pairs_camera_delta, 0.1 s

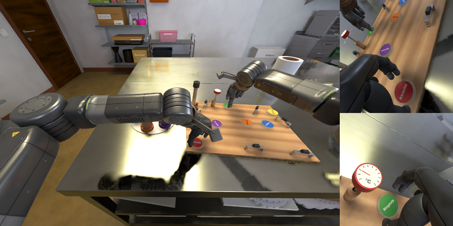R 320 -63 643, 0 76 65, 34 -61 72, 61, tips 15 9 124, 24 84 125, 7 85 125, -10 40 66, -22 39 59. L 106 98 455, 0 77 64, -76 41 -50, 61, tips 15 -9 124, 24 -85 125, 6 -85 125, -10 -41 65, -21 -39 59. Base. Head 0 30. Camera 417, 0 -76 -65

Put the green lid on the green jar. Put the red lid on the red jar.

R: position x=+0 y=+15 z=+12 rotation rx=-0.1 ry=+0.0 rz=+0.0 grip=-1 thumb thumb_x=+0 thumb_y=+0 thumb_z=+0 index index_x=+0 index_y=+0 index_z=+0 middle middle_x=+0 middle_y=+1 middle_z=+0 ring ring_x=+0 ring_y=+0 ring_z=+0 little little_x=+0 little_y=+0 little_z=+0 | L: position x=+1 y=+14 z=+12 thumb thumb_x=+0 thumb_y=+0 thumb_z=+0 index index_x=+0 index_y=+0 index_z=+0 middle middle_x=+0 middle_y=-1 middle_z=+0 ring ring_x=+0 ring_y=+0 ring_z=+0 little little_x=+0 little_y=+0 little_z=+0 | base forward=+0 left=+0 turn_left=+0.0 | head pan=+0.1 tilt=-0.1
